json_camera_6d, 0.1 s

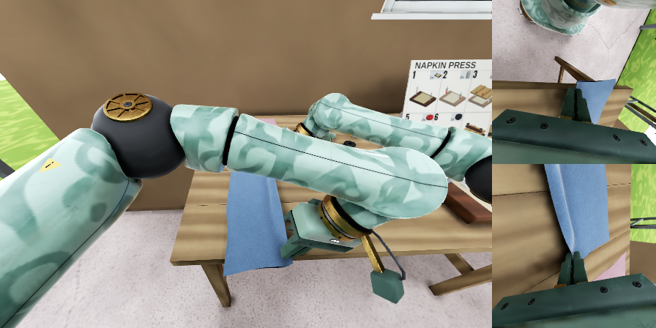R 79 13 499, -56 64 53, -83 -40 -39, 2. L 83 170 318, -42 70 58, -90 -29 -31, 2. Base. Head -3 41. Camera 361, 0 -75 -66
{"right": {"position": [0.079, 0.013, 0.499], "rotation": [0.037, 0.660, -0.751, -0.829, -0.400, -0.392], "gripper": 0.002}, "left": {"position": [0.083, 0.170, 0.318], "rotation": [0.051, 0.657, -0.752, -0.905, -0.289, -0.314], "gripper": 0.002}, "base": [0.000, 0.000, 0.000], "head": [-0.050, 0.721]}

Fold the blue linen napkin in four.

{"right": {"position": [0.078, 0.012, 0.500], "rotation": [0.037, 0.660, -0.751, -0.829, -0.400, -0.392], "gripper": 0.014}, "left": {"position": [0.084, 0.169, 0.319], "rotation": [0.051, 0.656, -0.753, -0.908, -0.284, -0.309], "gripper": 0.014}, "base": [0.000, 0.000, 0.000], "head": [-0.050, 0.721]}
